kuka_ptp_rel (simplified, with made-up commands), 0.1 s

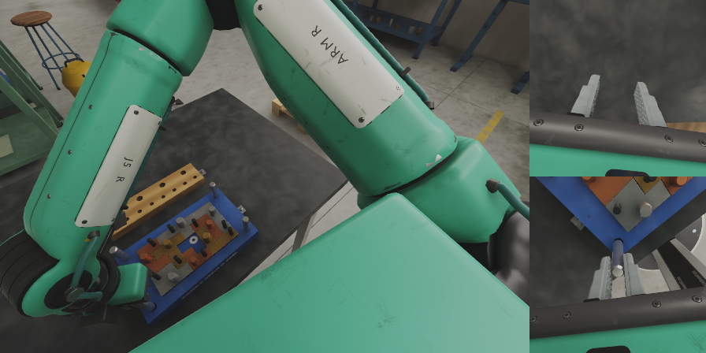R joints 118 -11 -111 117 -74 55 137, 296 131 111, 0 1 -100, -34 -94 -1, 15. L joints 88 64 -86 111 -91 92 -43, 535 349 148, 1 0 -100, -100 0 -1, 45. Torso joints 648. Base. Camera 120 -35 571, 52 -31 -79, -50 -86 0

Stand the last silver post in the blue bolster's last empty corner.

R: PTP_REL {A1 -0.14, A2 -0.11, A3 -0.22, A4 -0.05, A5 -0.21, A6 -0.15, A7 0.08}
R: GRIP(0.1)
